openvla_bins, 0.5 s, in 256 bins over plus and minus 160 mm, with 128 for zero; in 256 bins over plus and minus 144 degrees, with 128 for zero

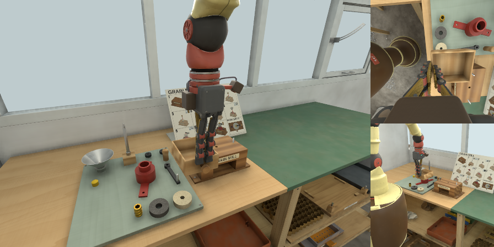R 43 79 437, 1 93 38, -36 -35 87, 4. Base. Camera 428, -2 -92 -38

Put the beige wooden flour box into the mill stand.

216 152 166 128 127 128 0 128 128 128
